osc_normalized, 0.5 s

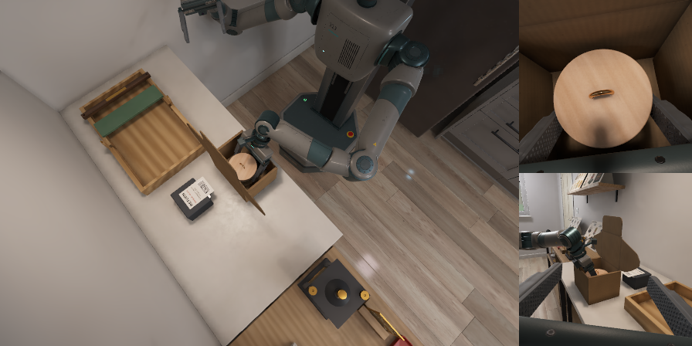R 493 -375 306, 57 82 -10, 81 -58 -11, 128. L 714 23 51, 44 -5 -90, -11 -99 0, 111. Base. Camera 928 314 1069, -22 -22 -95, -68 73 -1

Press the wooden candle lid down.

[0.000, 0.000, 0.000, 0.000, 0.000, 0.000, -1.00, 0.011, -0.001, 0.009, -0.008, -0.010, 0.000, -1.00, 0.000, 0.000, 0.000]
